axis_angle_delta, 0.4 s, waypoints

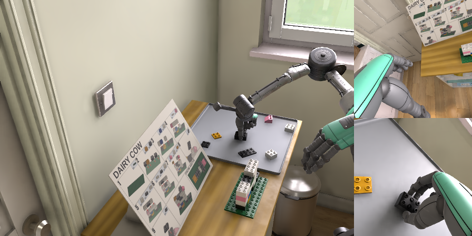R 445 -476 24, -1 1 -100, -31 -95 -1, 31, tips 15 23 125, 24 70 125, 6 68 125, -10 40 66, -22 40 59. L 349 95 346, 0 0 -100, -100 0 0, 96, tips 15 12 123, 21 -106 124, 4 -106 125, -13 -107 122, -28 -104 102. Base. Camera 691 751 909, 1 -84 -54, -100 2 -5

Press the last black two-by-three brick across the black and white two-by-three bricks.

right position: 0.3 2.6 4.7; rotation: 0.00 -0.01 1.00 4.3; gripper: 2.9; thumb: 0.0 0.0 0.0; index: 0.0 -0.6 0.0; middle: 0.1 0.0 0.0; ring: 0.0 0.0 0.0; little: 0.0 0.0 0.0
base: 0.0 0.0 0.0
